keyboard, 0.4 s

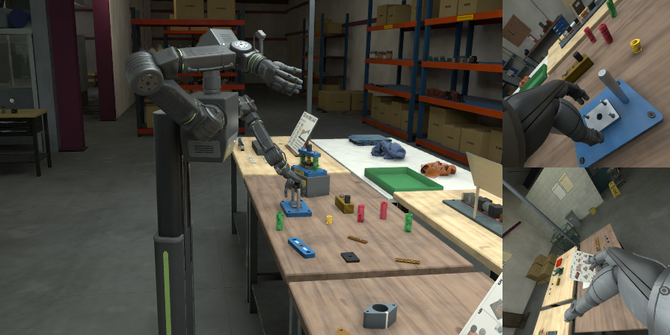R 133 72 1412, 97 23 0, -7 30 -95, 81, tips 13 -10 103, 18 89 104, 3 90 105, -11 90 102, -24 88 86. L 197 638 2158, -1 100 -1, -99 -1 -13, 61, tips 13 -2 104, 20 -76 105, 5 -76 105, -9 -34 55, -18 -32 50. Base. Camera 714, 0 23 97, 100 0 0

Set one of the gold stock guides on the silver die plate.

L> r36 w1 k3 q8 l1
